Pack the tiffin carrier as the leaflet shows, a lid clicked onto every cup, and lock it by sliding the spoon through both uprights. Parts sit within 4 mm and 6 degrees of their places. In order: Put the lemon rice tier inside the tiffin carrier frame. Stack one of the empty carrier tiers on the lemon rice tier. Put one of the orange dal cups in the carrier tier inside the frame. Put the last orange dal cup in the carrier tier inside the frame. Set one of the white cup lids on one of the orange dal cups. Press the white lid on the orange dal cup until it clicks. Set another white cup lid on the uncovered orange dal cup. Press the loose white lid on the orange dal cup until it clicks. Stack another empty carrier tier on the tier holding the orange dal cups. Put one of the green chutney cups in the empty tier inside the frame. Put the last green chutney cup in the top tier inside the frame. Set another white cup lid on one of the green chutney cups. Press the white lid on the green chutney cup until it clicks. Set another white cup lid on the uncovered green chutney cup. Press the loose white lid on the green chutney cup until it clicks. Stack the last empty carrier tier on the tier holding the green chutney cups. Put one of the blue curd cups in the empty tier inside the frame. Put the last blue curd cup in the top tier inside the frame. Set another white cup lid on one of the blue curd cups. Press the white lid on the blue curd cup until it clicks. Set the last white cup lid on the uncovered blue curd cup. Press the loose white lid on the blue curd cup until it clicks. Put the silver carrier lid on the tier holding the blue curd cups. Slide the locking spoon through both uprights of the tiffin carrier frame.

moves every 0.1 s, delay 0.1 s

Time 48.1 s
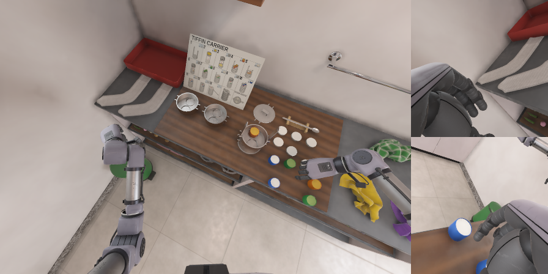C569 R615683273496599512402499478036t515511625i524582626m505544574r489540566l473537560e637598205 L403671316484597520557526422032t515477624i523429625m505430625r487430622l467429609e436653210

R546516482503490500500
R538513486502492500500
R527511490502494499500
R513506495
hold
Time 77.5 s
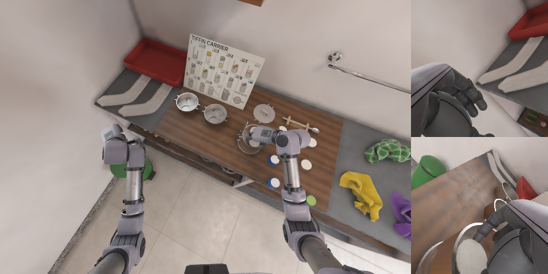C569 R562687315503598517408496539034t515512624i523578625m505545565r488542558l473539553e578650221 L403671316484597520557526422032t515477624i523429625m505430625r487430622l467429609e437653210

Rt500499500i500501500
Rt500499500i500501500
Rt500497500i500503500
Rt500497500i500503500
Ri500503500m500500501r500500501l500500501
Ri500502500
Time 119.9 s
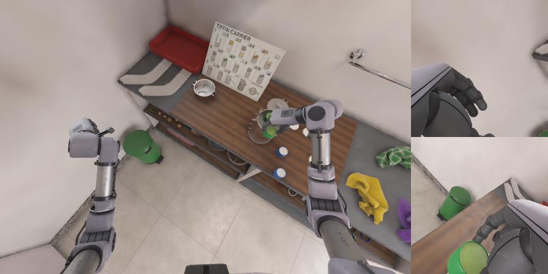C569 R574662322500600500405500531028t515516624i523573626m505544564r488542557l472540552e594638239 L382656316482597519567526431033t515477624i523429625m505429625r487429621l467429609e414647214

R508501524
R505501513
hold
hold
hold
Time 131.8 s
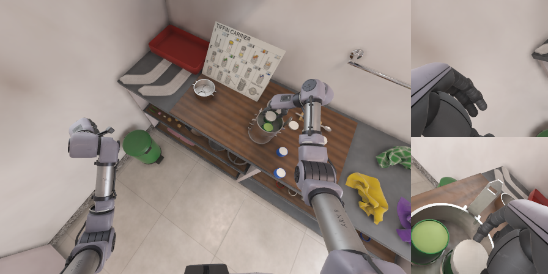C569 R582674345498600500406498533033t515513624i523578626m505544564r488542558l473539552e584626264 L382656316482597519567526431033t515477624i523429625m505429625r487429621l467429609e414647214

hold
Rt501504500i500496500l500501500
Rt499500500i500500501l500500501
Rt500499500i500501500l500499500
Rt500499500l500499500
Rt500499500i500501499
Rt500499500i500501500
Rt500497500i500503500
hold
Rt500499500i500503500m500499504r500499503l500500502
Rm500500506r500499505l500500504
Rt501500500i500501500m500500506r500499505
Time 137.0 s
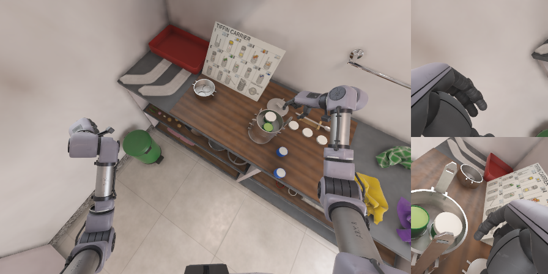C569 R604664343498600501432498573040t515509624i524584626m505543574r489540566l473538559e601627251 L382656315482597519567526431033t515477624i523429625m505429625r487429621l467429609e414647214

R529524496500519499500
R528524496501518500500
R525526497501517499500
R522528498500518499500
R515529499500518500500
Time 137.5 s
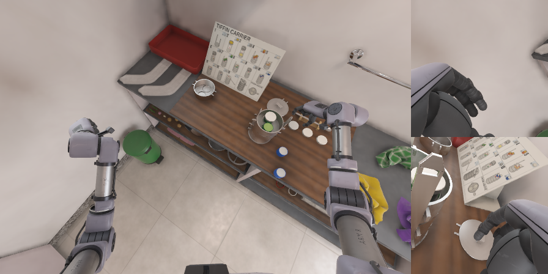C569 R620678341499600501460498592040t515509624i524584626m505543574r489540566l473538559e604629243 L382656316482597519567526431033t515477624i523429625m505429625r487429621l467429609e414647214

R511532499500518500500
R507533499500517499500
R502529499500515499500
R499520500501510499500
R499509500
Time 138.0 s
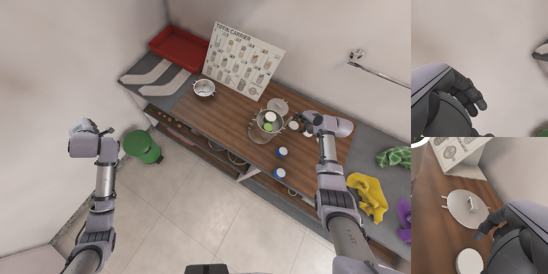C569 R626694340499600501492499600040t515509624i524584626m505543574r489540566l473538559e599634242 L382656316482597519567526431033t515477624i523429625m505429625r487429621l467429609e414647214

R500502500500501500500
hold
hold
B503498500
B512491500
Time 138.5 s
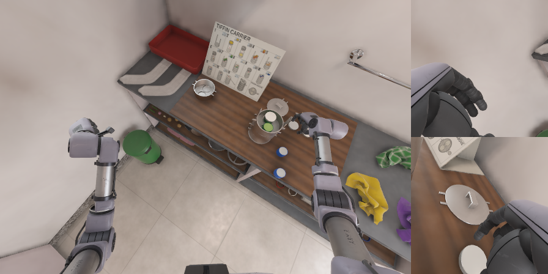C569 R626696340500600502496498600040t515509624i524584626m505543574r489540566l473538559e598634242 L382656316482597519567526431033t515477624i523429625m505429625r487429621l467429609e414647214

B521485499
B522484499
B513491500
hold
hold
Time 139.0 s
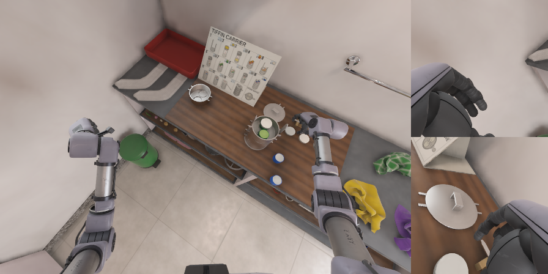C569 R626695341500600502495498600040t515509624i524584626m505543574r489540566l473538559e597635242 L383656316482597519568526431033t515477624i523429625m505429625r487429621l467429609e414648214

hold
hold
hold
hold
hold
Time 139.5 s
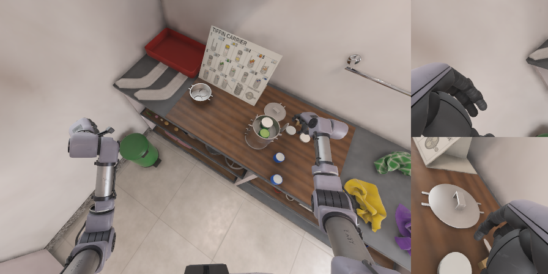C569 R626696341500600502495498600040t515509624i524584626m505543574r489540566l473538559e597634242 L382656316482597519567526431033t515477624i523429625m505429625r487429621l467429609e414647214

hold
R501509500t500497500i500504499
R501518500
R500522501i500503500
R500520501
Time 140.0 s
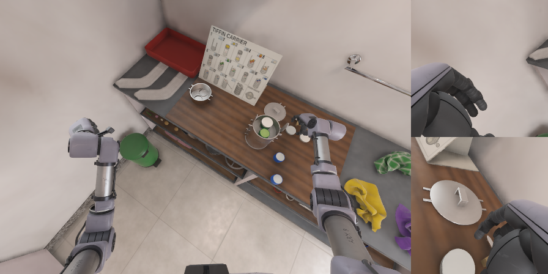C569 R626700340500600502495498600043t515507624i524586625m505543574r489540566l473538559e596634244 L382656316482597519567526431033t515477624i523429625m505429625r487429621l467429609e414647214

R500517500t500499500
R500514500
R500509500
hold
hold
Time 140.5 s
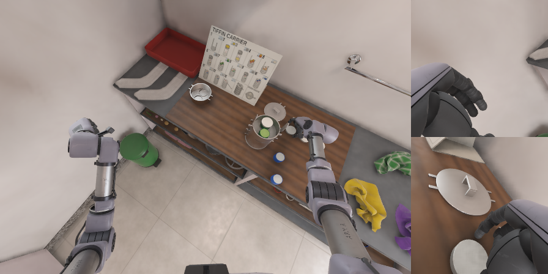C569 R626709341500600502495498600045t515505624i524587626m505543574r489540566l473538559e594633249 L382656316482597519567526431033t515477624i523429625m505429625r487429621l467429609e414647214

hold
Rt500504500i500497500
Rt500505500i500496500
Ri500496500
Rt500504500i500496500
Rt500504500i500496500
Ri500495500
Rt500503500i500495500
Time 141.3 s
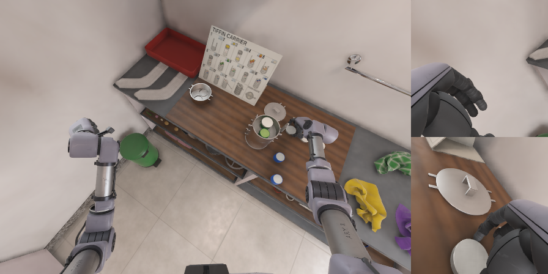C569 R626709341500600502495498600035t515512624i524581626m505543574r489540566l473538559e594633249 L382656316482597519567526431033t515477624i523429625m505429625r487429621l467429609e414647214

Rt500498500i500499500
Rt500503500i500496499r500500499
Rt501507500i500494499m500500497r500500497l500500497
hold
Rt501509500i500493500m500500497r500500497
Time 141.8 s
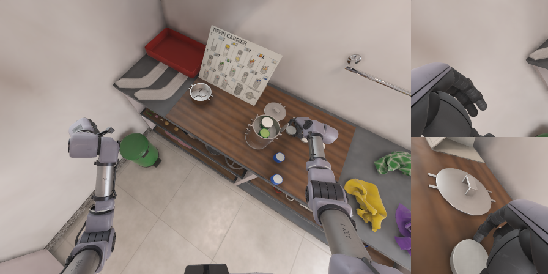C569 R626709341500600502495498600033t515512624i523578625m505544572r489540564l473538558e594633249 L382656316482597519567526431033t515477624i523429625m505429625r487429621l467429609e414647214

R500492500m500500497r500500497l500500498
R500479500m500500497l500500498
R499470501500499500500t500507499m500500497r500500497l500500498
R495466502500498500500m500500497r500501497l500501498
R490467504500493500500
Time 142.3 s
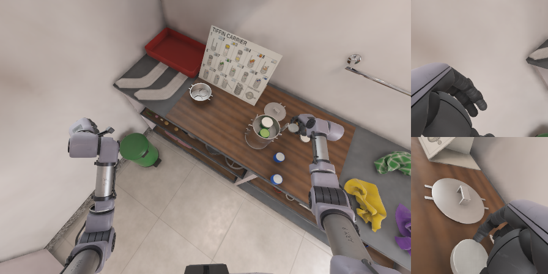C569 R626699341500600502494498600033t514513624i523579626m505544568r489541560l473538554e596634245 L382656315482597519567526431033t515477624i523429625m505429625r487429621l467429609e414647214

R485475505500487500500t501507500m500500497l500501498
R482481507500483500500
R479482508500482500500
R478483509500482501500
R478484508500482501500
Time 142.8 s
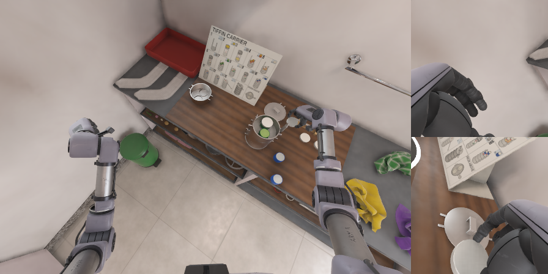C569 R616686344500600502468498595033t514513625i523578626m505544564r488541558l472539552e598633245 L382656316482597519567526431033t515477624i523429625m505429625r487429621l467429609e414647214

R478484508500482500500
R477483509500482500500
R477484509499482501500t502507499m500501500r500501499
R479484508499482500500
R478483508500482500500
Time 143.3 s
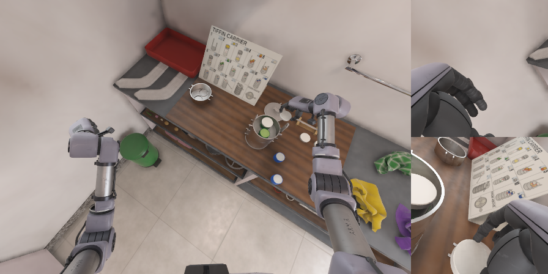C569 R604677349499600501438498578033t514513625i523578626m505544564r488542557l473539552e594628254 L382656316482597519567526431033t515477624i523429625m505429625r487429621l467429609e414647214

R478484508500482500500
R478483508500482500500
R477483508499482501500
R479485506499482501500
R479485504500482500500
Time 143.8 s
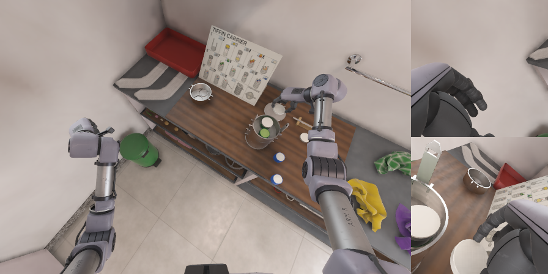C569 R592668353498600501415498552033t515513624i523578626m505544564r488542557l473539552e588621266 L382656316482597519567526431033t515477624i523429625m505429625r487429621l467429609e414647214

R481486498500485500500
R481487490500489500500
R482489478500494500500
R482490464
R483491454
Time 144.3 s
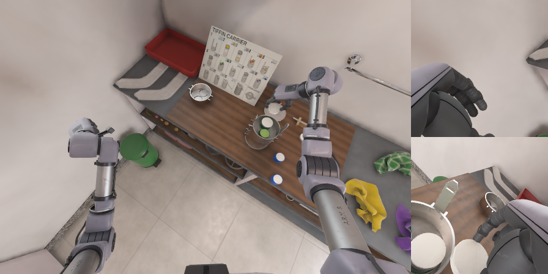C569 R581661347499600502406498533033t515513624i523578626m505544564r488542557l473539552e585622267 L382656316482597519567526431033t515477624i523429625m505429625r487429621l467429609e414647214

R483491450
R484498455499500501500
R486511464
R489520476
R494524489
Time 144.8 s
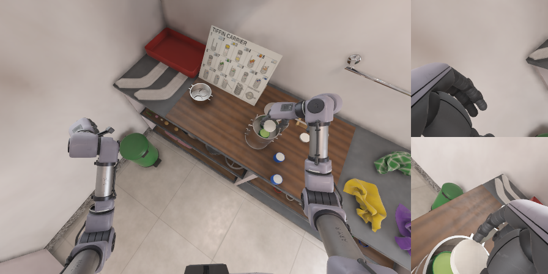C569 R573661324499600501406498533033t515513624i523578626m505544564r488542557l473539552e591637244 L382656315482597519567526431033t515477624i523429625m505429625r487429621l467429609e414647214

R498519498
R500510501
hold
hold
hold
R501505500
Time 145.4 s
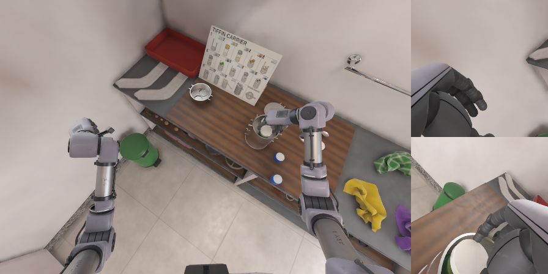C569 R572668323498600501406498533033t515513624i523578626m505544564r488542557l472539552e590640240 L382656316482597519567526431033t515477624i523429625m505429625r487429621l467429609e414647214

R502510499
R502511499499500499500
R501509499
R500508500500500500500
R500507500
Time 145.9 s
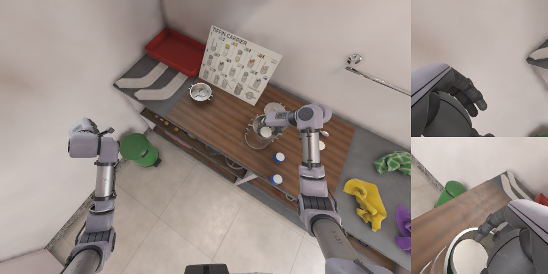C569 R572672323499600500406499533033t515513624i523578626m505544564r488542557l473539552e589640240 L382656316482597519567526431033t515477624i523429625m505429625r487429621l467429609e414647214

R500505500
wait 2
Rt501505500i499494499
Rt501502500i500498500
Rt500499500i500501500
hold
Rt500499500i500501500
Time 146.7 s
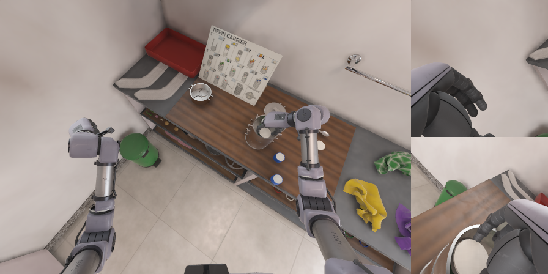C569 R572674323498600500406499533035t515512624i523580626m505544564r488542557l472539552e588641239 L382656316482597519567526431033t515477624i523429625m505429625r487429621l467429609e414647214

Rt500499500i500501500
Rt500497500i500503500
Rt500497500i500503500
Ri500503500m500500502r500499502l500499501
Rt500499500m500499505r500499505l500499504
Rm500499507r500499505l500499505
Rt500501500m500500506r500499505l500499505
R500498500m500500505r500499504
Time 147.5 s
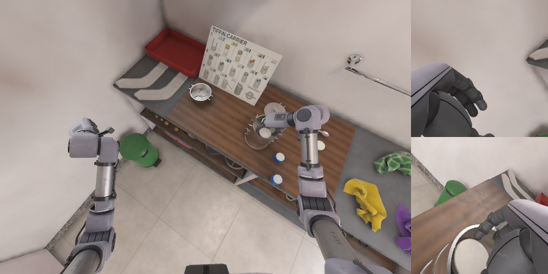C569 R572674323498600500406499533040t515509624i524584626m505543569r488541561l473538556e588641239 L382656316482597519567526431033t515477624i523429625m505429625r487429621l467429609e414647214

R500490500r500499503l500500502
R501483500
R505485498499505497500r500500501l500500501
R510492496497510494500r500500501
R511497494496512493500
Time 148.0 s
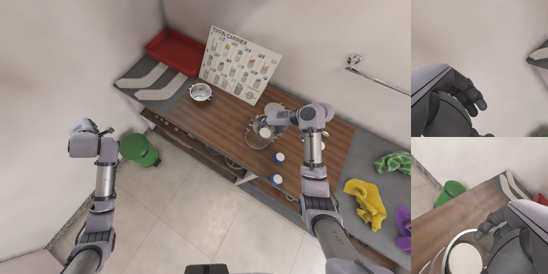C569 R573669322500600500407500536039t515510624i524584626m505543574r489540565l473538559e590640239 L382656316482597519567526431033t515477624i523429625m505429625r487429621l467429609e414647214

R511500494496512493500
R512500494496512492500
R511501495497511493500
R506505497498507496500
R502508498499502498500
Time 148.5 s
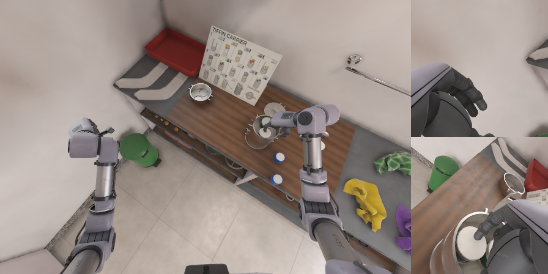C569 R580668319513599491418516555039t515510624i524584626m505543574r489540566l473537559e590641236 L382656316482597519567526431033t515477624i523429625m505429625r487429621l467429609e414647214

R502509498498500499500
R503509497497501500500
R505512495496501499500
R505515493496501498500
Ri500499500
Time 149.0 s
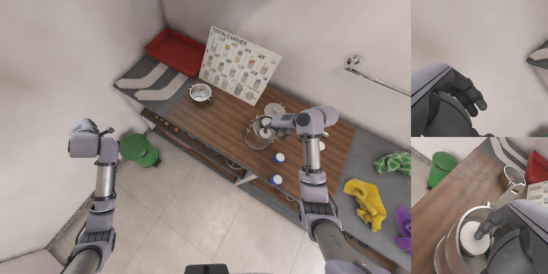C569 R581671318512598488420517557039t515510624i524585625m505543574r489540566l473537559e589642236 L382657316482597519567526431033t515477624i523429625m505429625r487429621l467429609e414647214

R504513494i500498500
R501505497500500497500
R498496500502498498500
R495490503503494501500i499497501
R492486506504490504500
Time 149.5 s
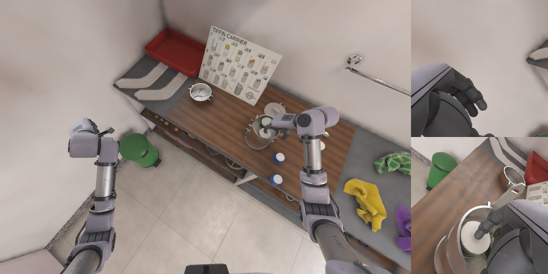C569 R581670318512599489419516556039t515510624i524584625m505543574r489540566l473537559e590642235 L382657315482597519567526431033t515477624i523429625m505429625r487429621l467429609e414647214

R488489507504488506500i500500501
R485493506504487508500i500501500
R485494506504488508500
R487495506503489506500
R492497504502493504500
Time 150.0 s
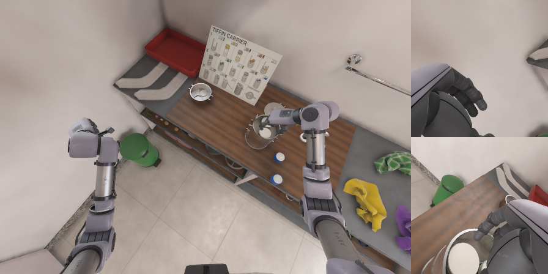C569 R574665322502600499408502538038t515510624i524583626m505543574r489540566l473537559e591640239 L382656316482597519567526431033t515477624i523429625m505429625r487429621l467429609e414647214

hold
hold
hold
hold
R495502487
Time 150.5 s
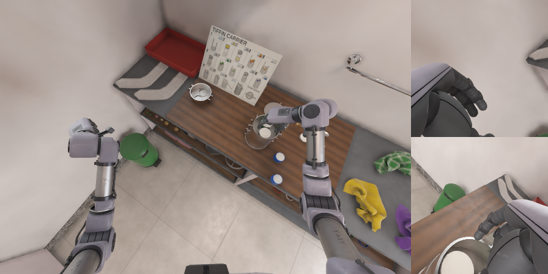C569 R572664323498600501405498532039t515510624i524584626m505543574r489540566l473537559e590639241 L382656316482597519567526431033t515477624i523429625m505429625r487429621l467429609e414647214

R490503472
R485505461
R483506460500501500500
R484506470499504500500
R487505483499508501500
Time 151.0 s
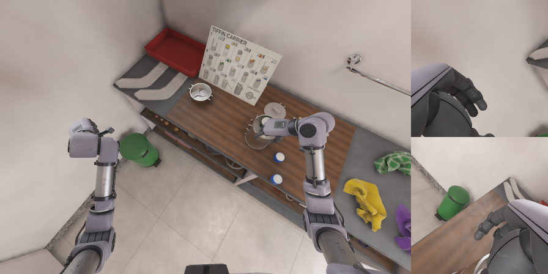C569 R566666308499600501406498533039t515510624i524584626m505543574r489540566l473537559e593643226 L382656316482597519567526431033t515477624i523429625m505429625r487429621l467429609e414647214

R489504492500513501500
R492504495500517500500
R492504496500518500500
R492503497500518500500
R492503498500518500500
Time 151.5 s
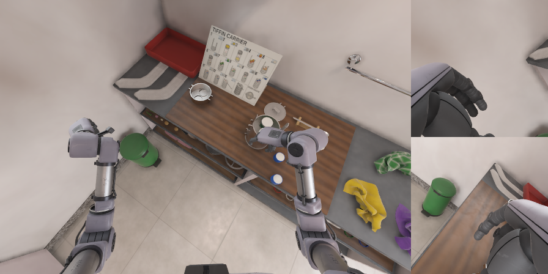C569 R560668302498600501417498556039t515510624i524584626m505543574r489540566l473537559e586648215 L382656315482597519567526431033t515477624i523429625m505429625r487429621l467429609e414647214

R491504498500519500500
R490505498500518500500
R490505498500518500500
R491504499500518499500
R492504499500516499500
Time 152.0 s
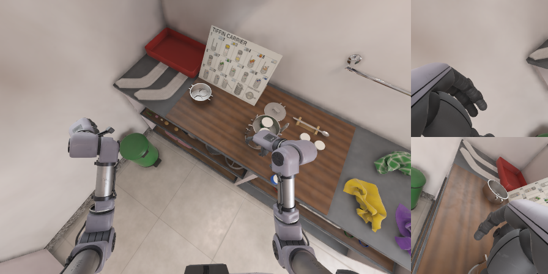C569 R555671301498600501442498581039t515510624i524584626m505543574r489540566l473537559e566653208 L382656316482597519567526431033t515477624i523429625m505429625r487429621l467429609e414647214

R495502500500509499500
R498501500
R501500500500500500500
hold
R500500500
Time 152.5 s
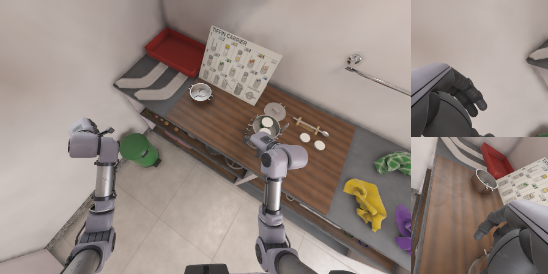C569 R553672301499600501455498589039t515510624i524584626m505543574r489540566l473537559e555654206 L382656316482597519567526431033t515477624i523429625m505429625r487429621l467429609e414647214

hold
B499500496
B497501490
B495502483
B493503475
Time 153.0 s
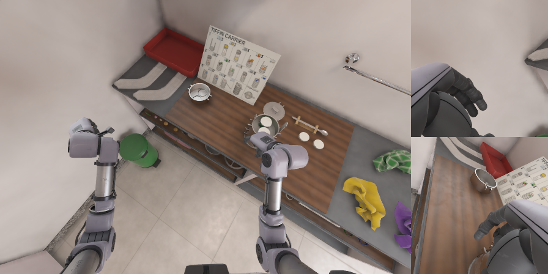C569 R553672301499600501455498589039t515510624i524584626m505543574r489540566l473537559e555654206 L382656316482597519567526431033t515477624i523429625m505429625r487429621l467429609e414647214

B491504468
B490504462
B488505456
B486506449
B485506443
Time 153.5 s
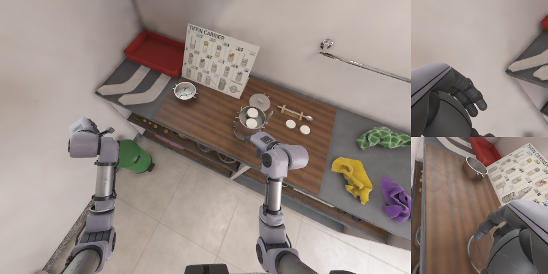C569 R553672301499600502455498589039t515510624i524584626m505543574r489540566l473537559e555654206 L382656316482597519567526431033t515477624i523429625m505429625r487429621l467429609e414647214

B484507438
B482508434
B481508430
B480508427
B479509422
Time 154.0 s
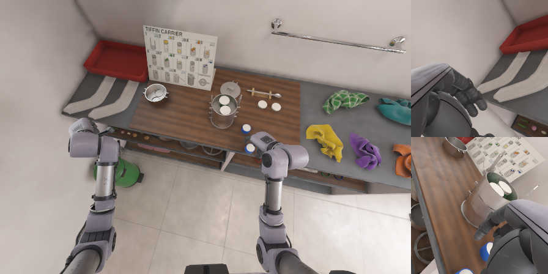C569 R553672301499600501455498589039t515510624i524584626m505543574r489540566l473537559e555654206 L382656315482597518567526431033t515477624i523429625m505429625r487429621l467429609e414647214

B479510420
B478510418
B478510416
B478510416
B478510418
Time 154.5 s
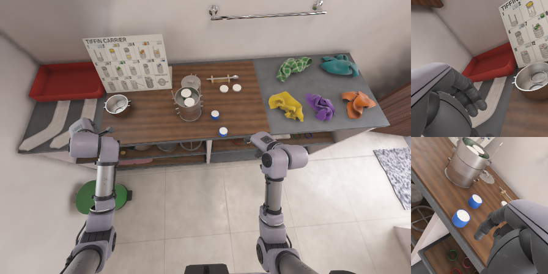C569 R553672301499600502455498589039t515510624i524584626m505543574r489540566l473537559e555654206 L382656316482597518567526431033t515477624i523429625m505429625r487429621l467429609e414647214

B478510417
B478510419
B479509421
B480509425
B481509427
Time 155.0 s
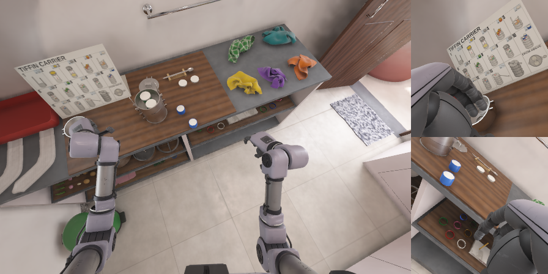C569 R553672301499600501455498589039t515510624i524584626m505543574r489540566l473537559e555654206 L382657315482597518568526431033t515477624i523429625m505429625r487429621l467429609e414647214

B482508432
B482507435
B483507440
B485506445
B487506451
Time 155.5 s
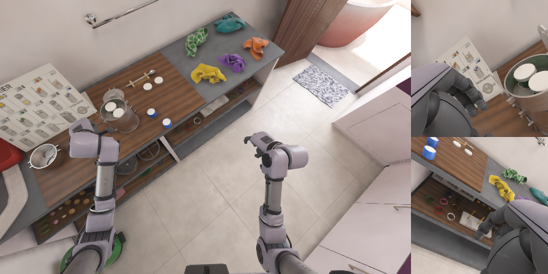C569 R553672301499600502455498589039t515510624i524584626m505543574r489540566l473537559e555654206 L382657316482597518568526431033t515477624i523429625m505429625r487429621l467429609e414647214

B489505457
B491504464
B492503471
B494502478
B496501485
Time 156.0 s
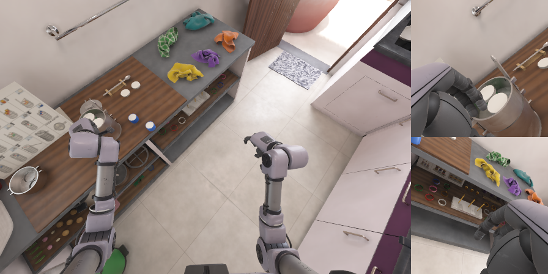C569 R553672301499600502455498589039t515510624i524584626m505543574r489540566l473537559e555654206 L382656316482597518567526431033t515477624i523429625m505429625r487429621l467429609e414647214

B498501492
hold
hold
hold
hold
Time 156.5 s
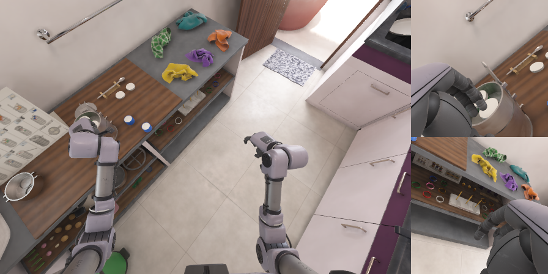C569 R553672301499600501455498589039t515510624i524584626m505543574r489540566l473537559e555654206 L382656316482597519567526431033t515477624i523429625m505429625r487429621l467429609e414647214

hold
L489504494500498500500
L478509487500496500500
L467512481500494501500
L461514478501492501500
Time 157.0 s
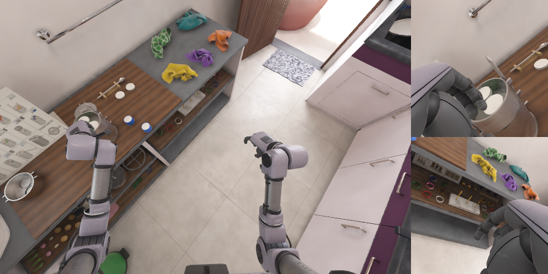C569 R553672301499600501455498589039t515510624i524584626m505543574r489540566l473537559e555654206 L378658313482597518569526433033t515477624i523429625m505429625r487429621l467429609e409646210

L459515476501492501500
L458516475500492501500
L459516476500492501500
L458516477501491501500
L459515477501492501500
